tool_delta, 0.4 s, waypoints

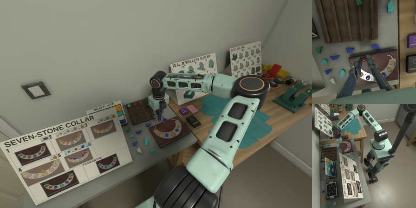R 15 626 539, 1 100 2, 84 -2 55, 19. Base. Head -29 43. Camera 1557, 0 68 73, 100 0 0

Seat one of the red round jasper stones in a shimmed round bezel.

R438473505501499492498 B500500500
